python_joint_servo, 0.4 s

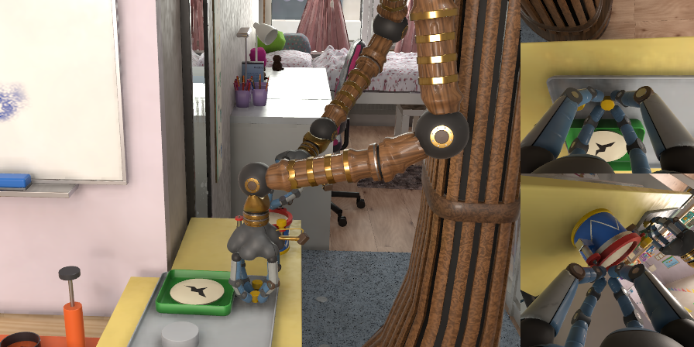R joints -84 -46 24 94 5 5 16, 396 -94 120, 48 68 -55, 32 45 83, 11, tips 0 -15 179, 16 0 179, 0 16 179, -15 0 179. L joints -28 -17 21 93 5 -76 -37, 394 278 29, 0 0 -100, -73 68 0, 25, tips 0 22 179, 22 0 179, 0 -23 179, -23 0 179. Torso joints 671. Camera 209 1738 829, 11 -94 -32, -99 -12 0
right.servo_j([-1.474, -0.808, 0.419, 1.643, 0.095, 0.085, 0.280])
right.gripper.move(0.011)
right.move_thumb(0.000, -0.015, 0.179)
right.move_index(0.016, 0.000, 0.179)
right.move_middle(0.000, 0.016, 0.179)
right.move_ring(-0.015, 0.000, 0.179)
left.servo_j([-0.485, -0.303, 0.367, 1.620, 0.096, -1.335, -0.640])
left.gripper.move(0.025)
left.move_thumb(0.000, 0.022, 0.179)
left.move_index(0.022, 0.000, 0.179)
left.move_middle(0.000, -0.023, 0.179)
left.move_ring(-0.023, 0.000, 0.179)
torso.move(0.671)

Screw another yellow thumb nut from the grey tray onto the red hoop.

right.servo_j([-1.472, -0.809, 0.417, 1.642, 0.095, 0.087, 0.280])
right.gripper.move(0.019)
right.move_thumb(0.000, -0.023, 0.182)
left.servo_j([-0.485, -0.305, 0.366, 1.626, 0.096, -1.337, -0.639])
left.gripper.move(0.006)
left.move_thumb(0.000, 0.012, 0.174)
left.move_index(0.006, 0.000, 0.170)
left.move_middle(0.000, -0.007, 0.170)
left.move_ring(-0.008, 0.000, 0.171)
